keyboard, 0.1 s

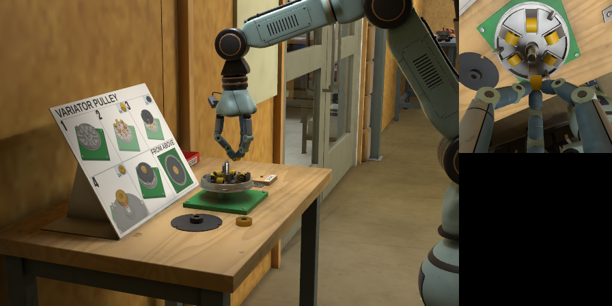R 21 357 1493, 5 100 -5, 99 -5 14, 5, tips 0 -13 146, 14 8 146, -2 1 144. Base. Camera 486, 0 23 97, 100 0 0

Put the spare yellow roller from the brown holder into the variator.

> f11 s2 x5 thumb 0 -1 0 index 1 1 0
